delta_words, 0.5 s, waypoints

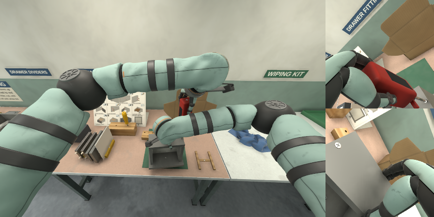R 28 439 344, 21 98 1, -9 1 100, 74, tips 9 -3 105, 17 84 105, 3 84 105. L 90 252 349, -2 100 0, 25 1 -97, 35, tips 13 -15 104, 17 -62 105, 4 -62 105. Base. Camera 631, 0 59 81, 100 0 0

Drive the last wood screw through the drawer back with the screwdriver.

R down 8 tipaway 0 close 15t507551492i500465499m501480499 L down 6 away 1 tipaway 0 close 15t500455478i499532487m500516494 B500500500
